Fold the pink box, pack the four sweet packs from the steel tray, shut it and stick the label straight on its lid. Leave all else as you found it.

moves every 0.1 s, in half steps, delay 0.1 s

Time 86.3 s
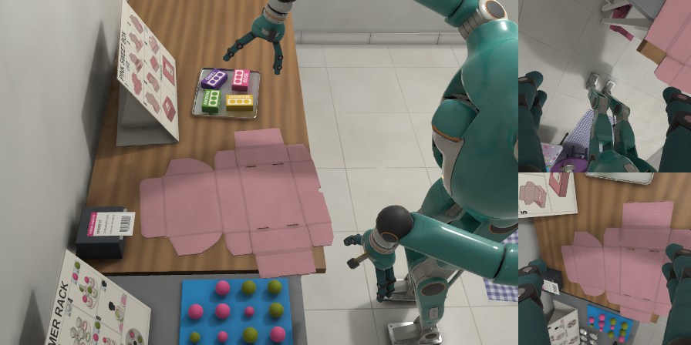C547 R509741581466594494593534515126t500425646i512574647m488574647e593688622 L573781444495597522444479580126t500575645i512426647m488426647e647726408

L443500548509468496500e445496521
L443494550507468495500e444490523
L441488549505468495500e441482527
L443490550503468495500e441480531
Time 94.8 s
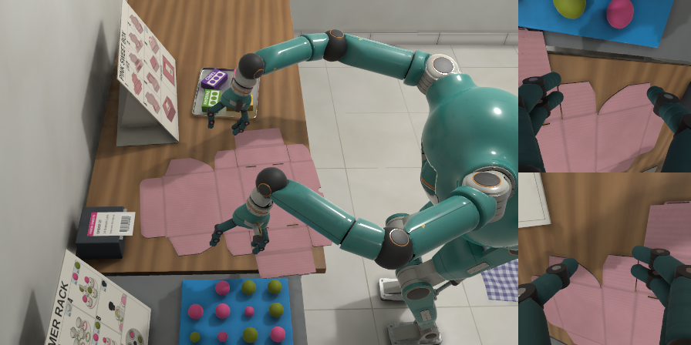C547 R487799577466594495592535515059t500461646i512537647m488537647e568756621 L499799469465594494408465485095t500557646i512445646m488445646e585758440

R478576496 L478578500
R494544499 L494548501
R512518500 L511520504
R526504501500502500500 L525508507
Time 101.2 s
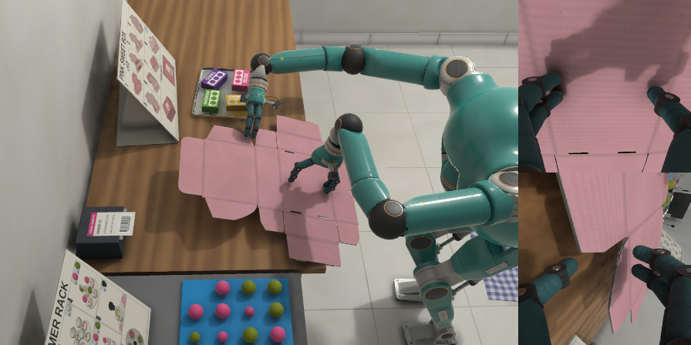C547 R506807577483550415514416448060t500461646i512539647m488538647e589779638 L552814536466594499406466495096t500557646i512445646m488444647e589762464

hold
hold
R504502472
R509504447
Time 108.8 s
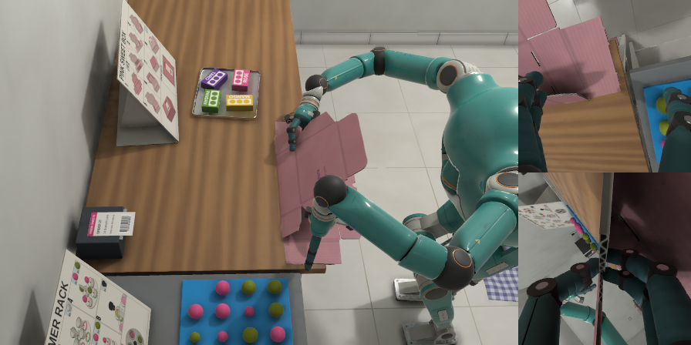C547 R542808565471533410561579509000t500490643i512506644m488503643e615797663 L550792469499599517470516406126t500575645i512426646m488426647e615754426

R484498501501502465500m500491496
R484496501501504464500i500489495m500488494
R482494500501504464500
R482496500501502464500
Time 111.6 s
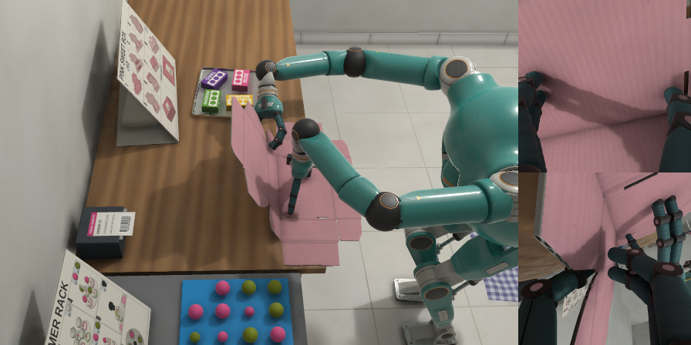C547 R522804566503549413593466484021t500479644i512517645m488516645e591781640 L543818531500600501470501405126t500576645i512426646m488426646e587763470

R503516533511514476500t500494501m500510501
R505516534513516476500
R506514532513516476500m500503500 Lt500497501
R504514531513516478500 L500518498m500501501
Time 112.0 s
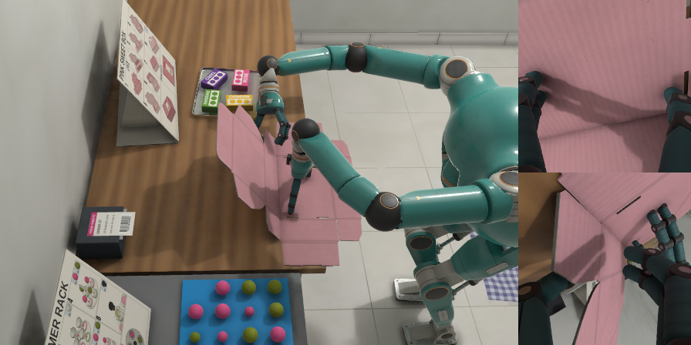C547 R524807573503557418582451470043t500469645i512529646m488529646e593779644 L543817531500600501470501405126t500576645i512426647m488426646e587763470

R502514529512516480500
R500510518507510487500 Li500501500m500502501
R499504506 Lt500497501
R500502502500500498500
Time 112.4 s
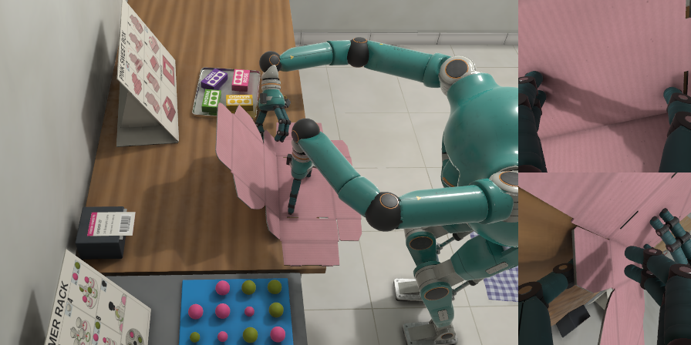C547 R524809578503561421573444460043t500469646i512530646m488530646e593777645 L543818531500600501470501405126t500576645i512425647m488425646e588763470

hold
R502498500 Lt500496502
R522486500500502500500
R545474499500504500500 Li500502501m500503501
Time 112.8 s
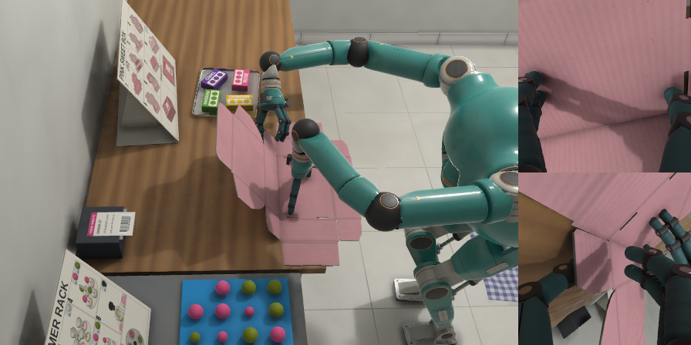C547 R525809578503562421572444459043t500469646i512530646m488530646e595777648 L543818531500600501470501405126t500576645i512425646m488425646e587763470

R554468486
R549470471 Lt500496502
R536472454500500500500
R522478443 Lt500495502
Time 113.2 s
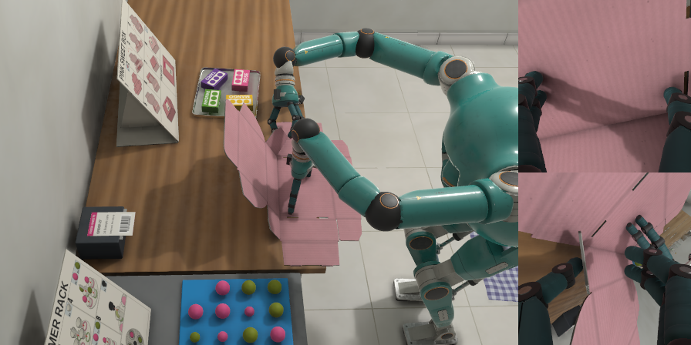C547 R537802574502562421572445458045t500468646i512530646m488530646e600774655 L543818531500600501470501405126t500576645i512426646m488426646e587763470

R505488436
R489498433t500502499
R476510436
R474520448 Lt500495502m500503502
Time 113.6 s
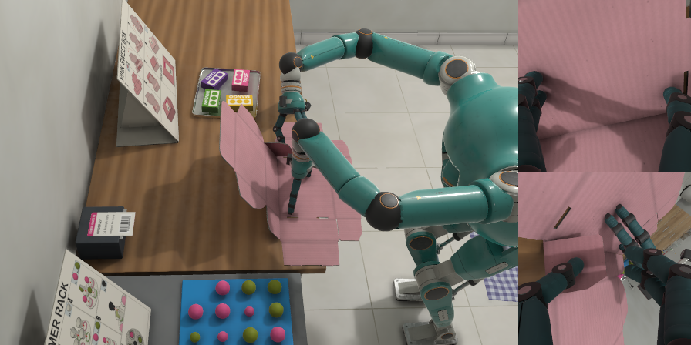C547 R537800560502562421572444458044t500469645i512530646m488530646e595774648 L543818531500600501470501405126t500576645i512425646m488426646e587763470

R497506495
R521490545
R521488576 Li500503501
R511492578t500495500i500505500m500504500 Lm500504501
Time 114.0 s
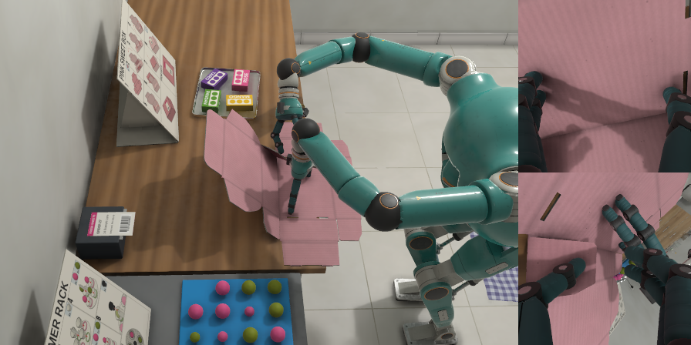C547 R538800562502562421572445458043t500470645i512530646m488530646e598773653 L543817531500600501470501405126t500575645i512425646m488425647e588763470

R513484566504498503500t500486500i500513500m500513500 Lt500495502
R523472549509498508500 Lm500504501
R525480528515496515500
R520496510522492521500t500496500i500504500
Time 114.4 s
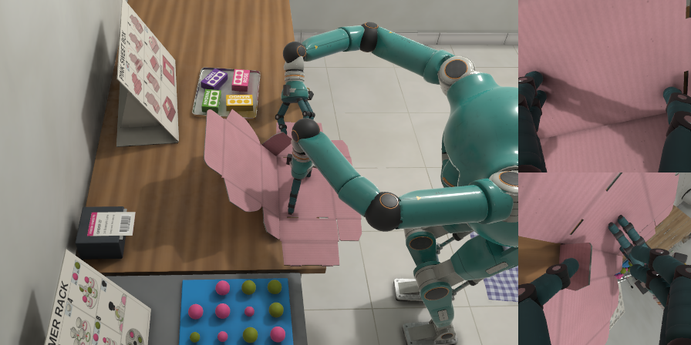C547 R542796575499565424575450456065t500458645i512540646m488540646e604769660 L543817531500600501470501405126t500576645i512426646m488426646e587763470

R520504502524490521500
R520504500526490522500 Lt500494502
R520504500527490520500
R520504500527490520500 Li500503502
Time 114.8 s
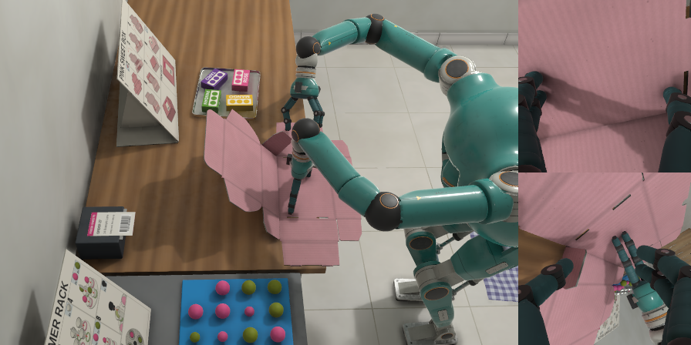C547 R547796576492578437585472455069t500456645i512542646m488543646e606763662 L543817531500600501470501405126t500575645i512426646m488426646e587763470

R520506500527490520500 Lm500505502
R520504500527490520500
R520504500527490518500
R520506500527488518500
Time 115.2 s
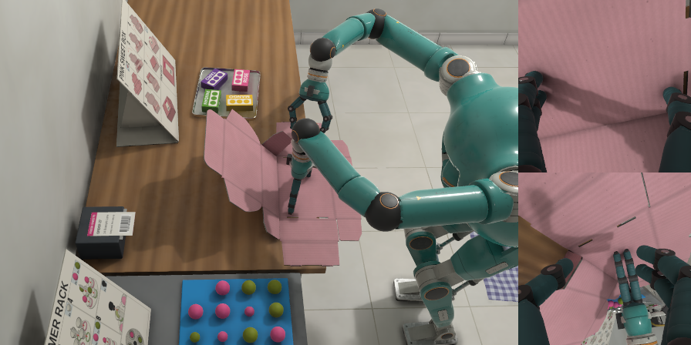C547 R552797576483587453591495458069t500456645i512542646m488543646e606759662 L543817531500600501470501405126t500575645i512426647m488426646e587763470

R521506498529488516500
R521506498529488516500
R521504496530488514500e487480483 Le500510500
R524506495530488514500 Li500504501
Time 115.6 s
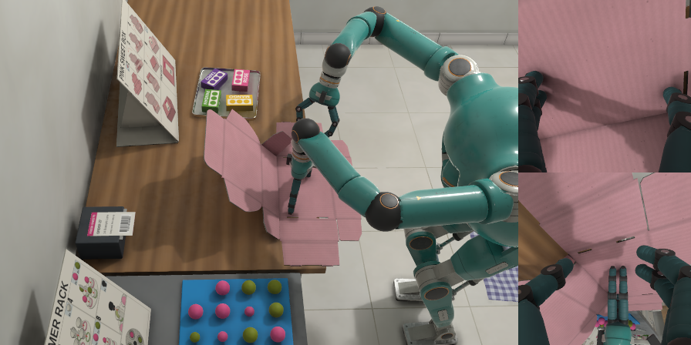C547 R557799577475592471593515467069t500456645i512542646m488543646e604756659 L543817531500600501470501405126t500575645i512426647m488426646e587763470

R524506491530490512500 Lt500494503
R525508487531490510500
R528510483531492508500 Li500504501
R531510478533492509500
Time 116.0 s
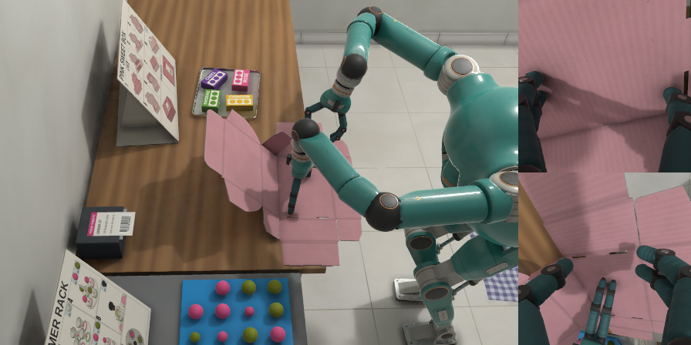C547 R563800575468594490593530480069t500456645i512542646m488543646e597754651 L543817531500600501470501405126t500576646i512426647m488426647e587764470

R532512474533492507500
R533512470533494507500 Lt500493502
R533514466533496507500e460478408 Lm500505502
R534514462534498505500e466462397
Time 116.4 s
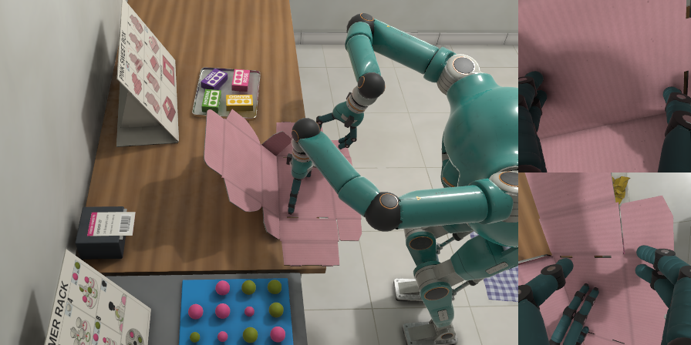C547 R570803570462592512592539494069t500456645i512542646m488543646e588751634 L543817531500600501470501405126t500575646i512426646m488426646e587763470

R535514460534498503500e473458390
R537516459534498503500e481462384
R537516459534496503500e489466382
R534514464532498502500e498474387
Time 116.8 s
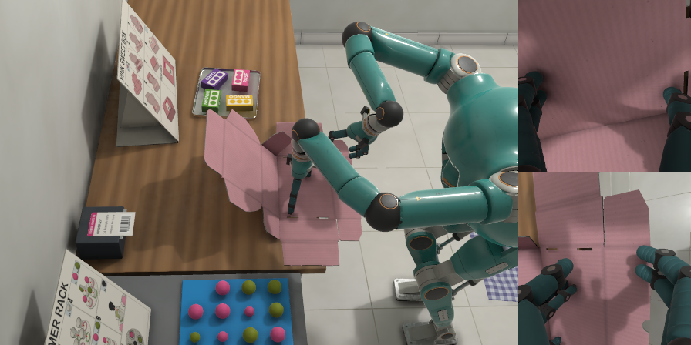C547 R579806562458584535590542506069t500456645i512542646m488543646e584742609 L543818531500600501470501405126t500575645i512426646m488426646e587764470

R520508480520500502500e504482429 Lt500493503i500504502
R506504493e503494476
hold
hold
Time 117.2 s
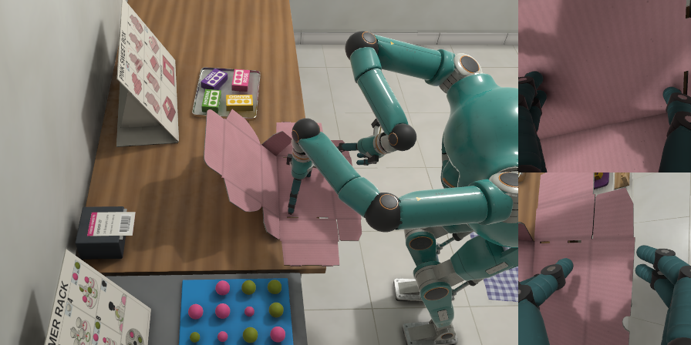C547 R582807558457578545590543512069t500456645i512543646m488543646e585740600 L543817531500600501470501405126t500575645i512426646m488426646e587764470

hold
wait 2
R496502501
hold
R498502500
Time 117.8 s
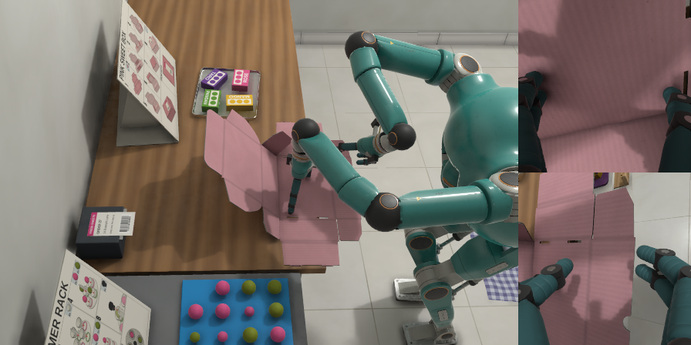C547 R582807558457579544590542512069t500456645i512543646m488543646e585740600 L543817531500600501470501405126t500575645i512426646m488426646e587764470

Li500504502m500506503
hold
R500516500e502498490
R500542498e504490480 Lm500506502
R498556498e506488473
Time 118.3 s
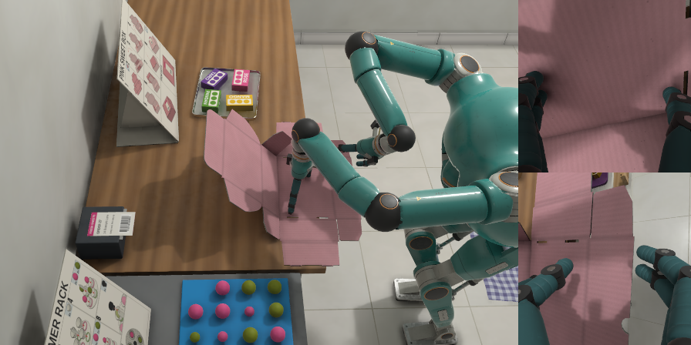C547 R582811558457579544590542512069t500456645i512543646m488543646e585739598 L543817531500600501470501405126t500575646i512426647m488426647e587764470

R494556499500498500500e503496474
R484540501e503494484
R467518501e505488495
R464488499e507480507
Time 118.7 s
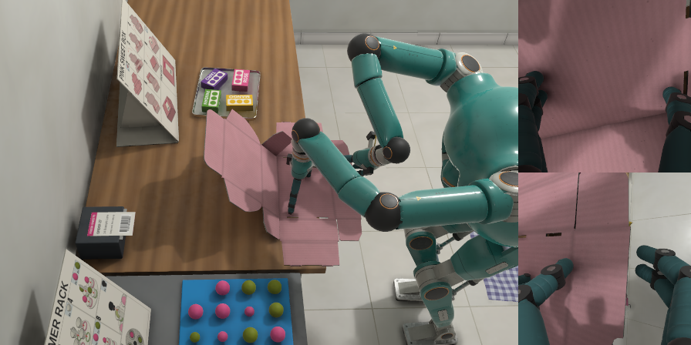C547 R579820558457578544590542513069t500456645i512543646m488543646e586737594 L543817531500600501470501405126t500575646i512426647m488426647e587763470

R476458499 Li500504501
R489442502494500499500t500509500i500497500m500491500 Lm500506501
R493442505486498499500t500513500i500499500m500488500
R484450507478494498500i500499500m500488500
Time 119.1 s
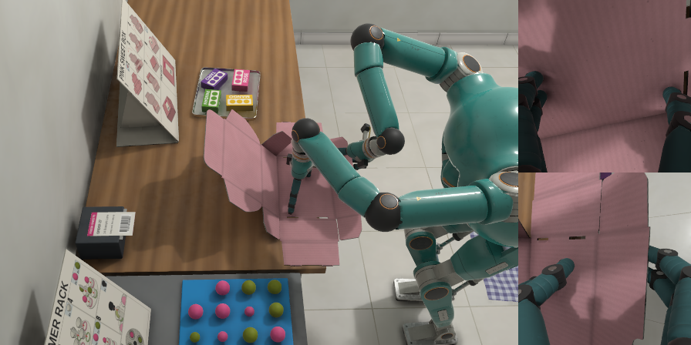C547 R576809558456581540590543511062t500462645i512545647m488537646e588731601 L543817531500600501470501405126t500575646i512426646m488426646e587764470

R470454508472492498500t500501500i500498500m500501500 Lm500505502
R456460507470492498500t500504499i500492500m500495499 Lt500493502
R445470507470494498500t500512497i500484499m500485497
R440484506470494498500t500520495i500479498m500477496 Lt500493502
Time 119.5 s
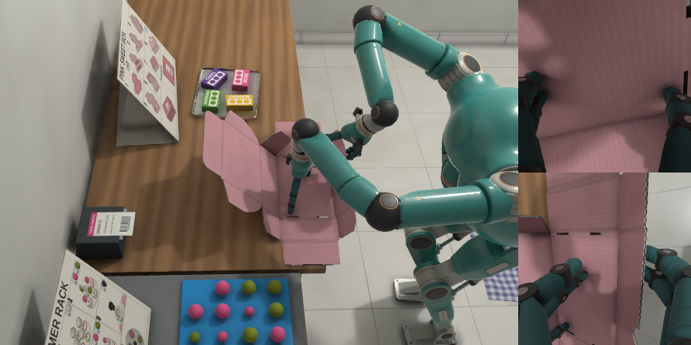C547 R568801559456588519590543506054t500470644i512541647m488540647e591729619 L543817531500600501471501404126t500575645i512425646m488426646e587764470

R436496505469492500500e512520570 Li500505502
R436510503473494501500t500516495i500481496m500475495e508524553
R438524502484496501500t500488505i500498501m500497501e498528528
R463518501492498500500t500485505 Lt500493503
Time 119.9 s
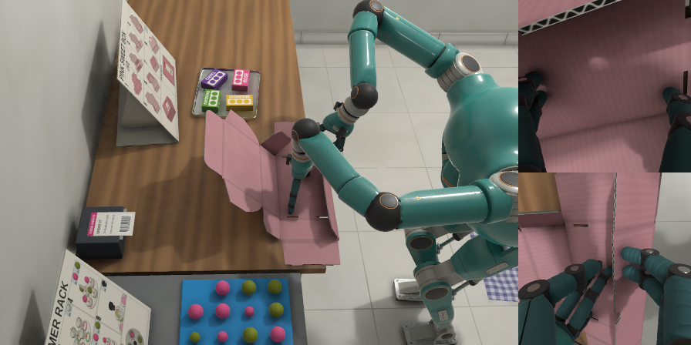C547 R555803559456590500590544502019t500487640i512522644m488524645e592734630 L543817531499600501471501404126t500575645i512426646m488426646e587764470

R506494501t500484505 Lm500504502
R543482501m500504501
R561490500m500503501
R565504501 Lm500504502
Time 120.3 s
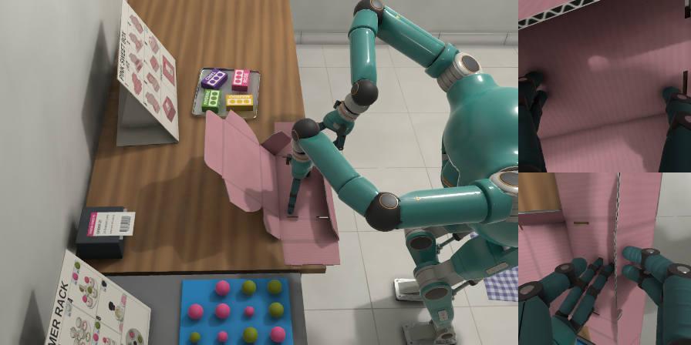C547 R562800559456590499590544502040t500471645i512528647m488528647e594732632 L543817531500600501471501404126t500575646i512426646m488426647e587764470

R565516501m500501501e503490496
R552516506495494497500m500499500
R527506520487484491500 Li500506503
R508500530482478488500m500499499
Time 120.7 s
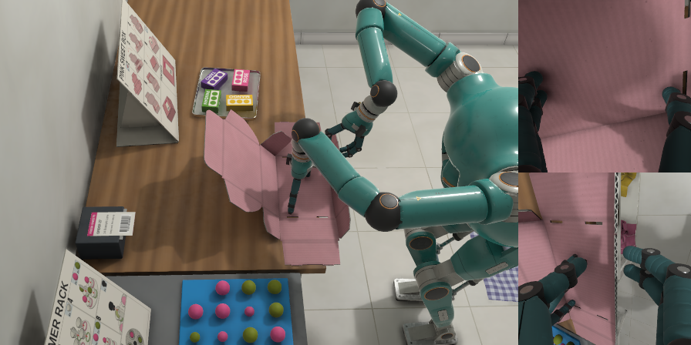C547 R573802561458591493591542505040t500471645i512528647m488529647e596732638 L543817531499600501471501404126t500575646i512425646m488426647e587763470

R502498531480474490500
R501500527480472490500t500492500i500508500m500508500 Lt500494502
R500502522481472492500t500483500i500517500m500516500
R498504520483472494500t500481500i500519500m500519500
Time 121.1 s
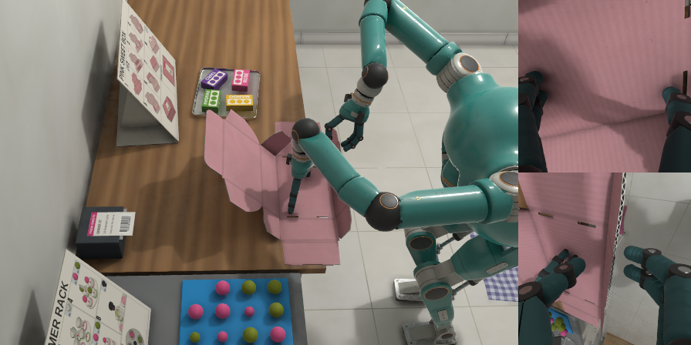C547 R574802567468590471591537518052t500465646i512534647m488534647e606738656 L543817531500600501471501404126t500575646i512426647m488426647e587763470

R496506518483470494500 Li500506502
R493508515482470496500
R493510515482470498500
R495510513482470498500 Lt500494503
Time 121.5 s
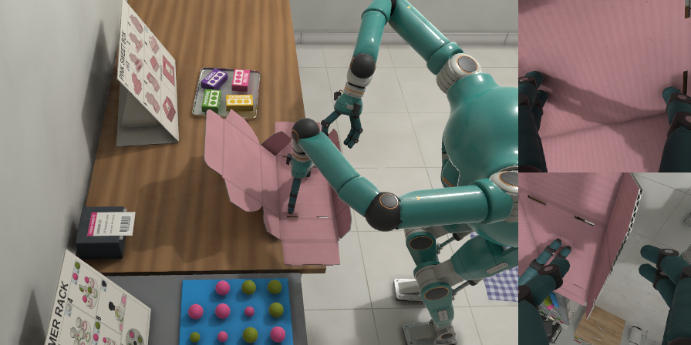C547 R573803570479586453586539532079t500452645i512547647m488547647e614743665 L543817531500600501471501404126t500575645i512426647m488426647e587763470

R495510513482470500500
R493510513479470502500 Lm500504501
R493510513479472504500 Lt500495502
R495510513479472504500
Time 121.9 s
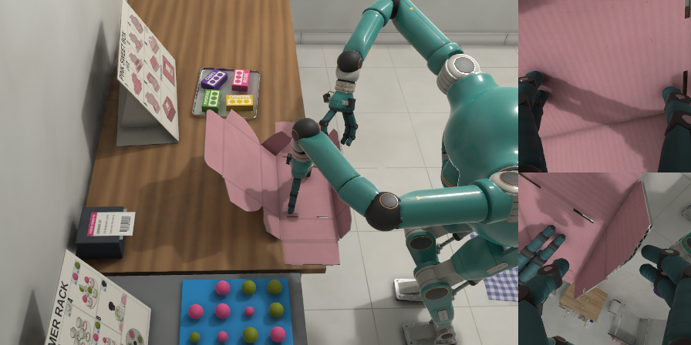C547 R573805572490577438578546543079t500451645i512548647m488548647e619748670 L543817531500600501470501404126t500575646i512426647m488427647e587763470

R495510513476472505500
R493512513476474507500 Lm500503501
R496512511476474507500 Li500506501
R496508507480480506500
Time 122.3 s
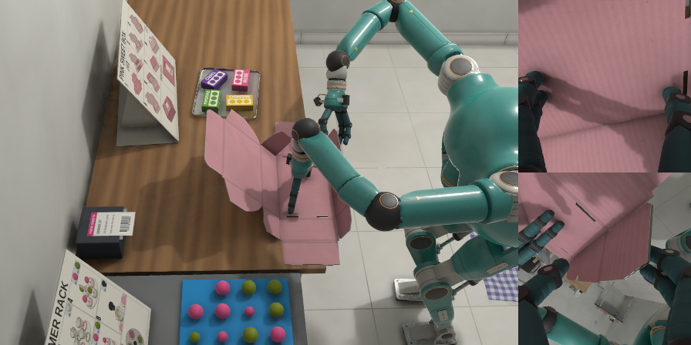C547 R572806575500565424566557549079t500451645i512548647m488548647e621753672 L543817531500600501470501405126t500575646i512426647m488427647e587763470

R497504504
R498500500498498502500
Lt500495501i500505502
hold
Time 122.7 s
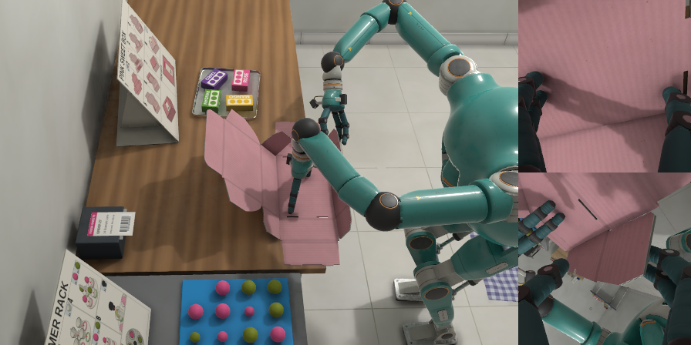C547 R572806575502561421563561548079t500451645i512548647m488548647e622754673 L543817531500600501470501405126t500575646i512427646m488426646e587763470

R485496503e493496494 Lm500503502
R462488509e482496488 Li500505503m500503502
R445480507e471502482
R441480500500498500500e466504479 Lt500496502
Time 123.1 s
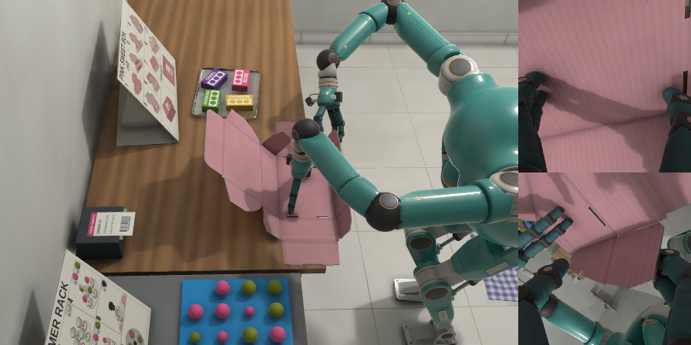C547 R565804576502561421563560549080t500451645i512548647m488548647e618754671 L543817531500600501470501405126t500575645i512426647m488426647e587764470

R444480486e460504474
R446480473e461502472
R457482461i500498500 Lm500503501
R471482451
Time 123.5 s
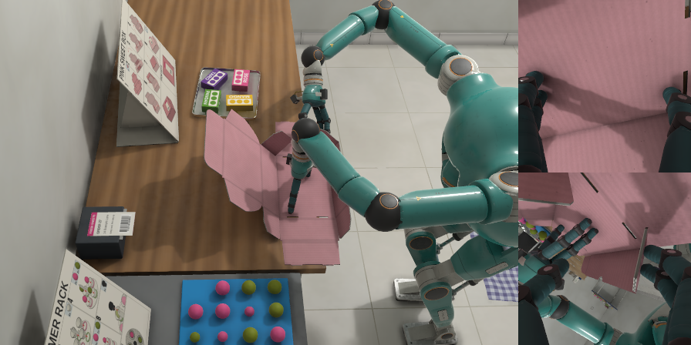C547 R554799571503561421563560549081t500451645i512549647m488550647e609754664 L543817531500600501470501404126t500575645i512426647m488426647e587764470

R485488444m500498500
R500492439500502500500m500496500
R514502440
R524510442m500496500
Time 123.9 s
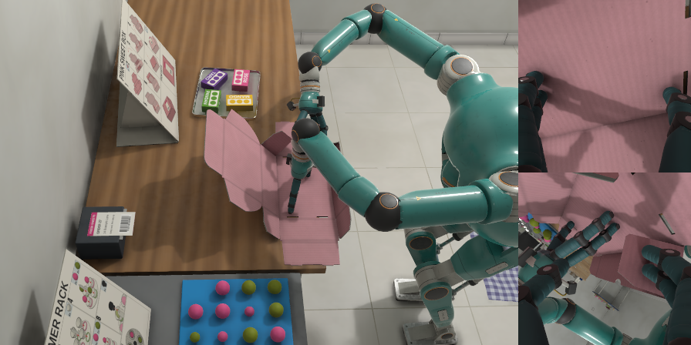C547 R554798558502562421563560549080t500451645i512548647m488549646e603754658 L543817531500600501470501405126t500575645i512426647m488426647e587764470

R513510474m500497500
R485500525 Lt500495502i500505501
R471496563 L502504498498506498500m500502500
R484500576e529498528 L504478499497512495500
